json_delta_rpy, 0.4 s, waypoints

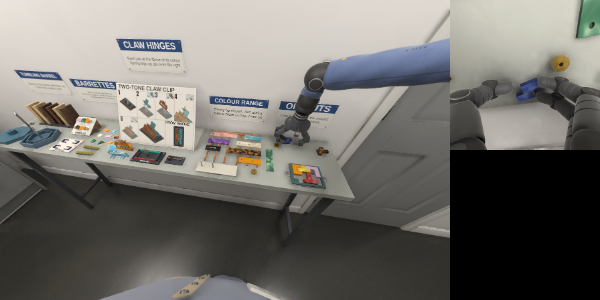R 792 -235 11, 17 -1 -98, 23 97 3, 41, tips 0 -33 159, 15 31 160, -15 31 160. Base. Camera 138 7 541, 71 11 -69, 15 -99 0

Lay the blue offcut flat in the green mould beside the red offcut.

{"arm": {"position": {"x": -9.2, "y": -7.2, "z": 0.8}, "rotation": {"roll": 0.0, "pitch": 0.1, "yaw": 0.0}, "grip": 0.22, "thumb": {"thumb_x": 0.0, "thumb_y": 4.0, "thumb_z": 0.0}, "index": {"index_x": 0.0, "index_y": -3.3, "index_z": 0.3}, "middle": {"middle_x": 0.0, "middle_y": -2.6, "middle_z": -0.7}}}
